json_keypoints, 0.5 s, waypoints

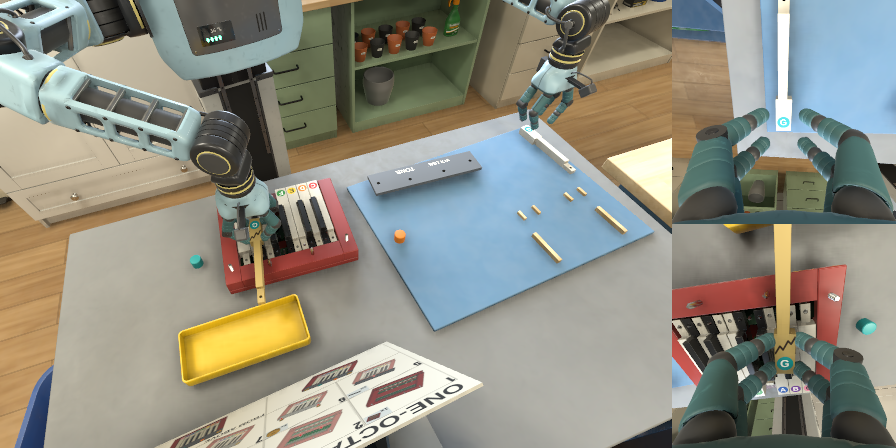R 465 -120 81, -11 3 -99, -30 -96 0, 15, tips 18 -14 130, 19 17 131, -19 17 131, -19 -15 131. L 460 575 69, 0 0 -100, -6 -100 0, 30, tips 18 23 131, 19 -23 131, -19 -24 131, -19 24 131. Base. Camera 922 -153 630, -57 24 -79, 45 89 -5
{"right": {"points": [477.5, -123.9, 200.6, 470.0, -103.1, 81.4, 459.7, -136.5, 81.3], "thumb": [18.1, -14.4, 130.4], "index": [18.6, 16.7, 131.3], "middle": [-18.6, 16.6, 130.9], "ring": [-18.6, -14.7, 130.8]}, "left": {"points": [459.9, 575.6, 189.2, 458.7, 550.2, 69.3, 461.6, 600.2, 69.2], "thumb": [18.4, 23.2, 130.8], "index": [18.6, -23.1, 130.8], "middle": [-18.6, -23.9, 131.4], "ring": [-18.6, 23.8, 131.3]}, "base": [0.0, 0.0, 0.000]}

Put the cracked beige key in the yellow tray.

{"right": {"points": [517.8, -133.3, 220.6, 535.8, -121.7, 102.1, 520.4, -135.0, 100.2], "thumb": [18.2, 19.1, 108.8], "index": [18.6, -31.3, 91.3], "middle": [-18.6, -29.4, 92.9], "ring": [-18.6, 30.8, 93.1]}, "left": {"points": [459.4, 575.7, 189.4, 458.3, 550.3, 69.5, 461.1, 600.2, 69.4], "thumb": [18.2, 24.0, 130.9], "index": [18.6, -23.7, 130.8], "middle": [-18.6, -24.2, 131.5], "ring": [-18.6, 23.9, 131.6]}}
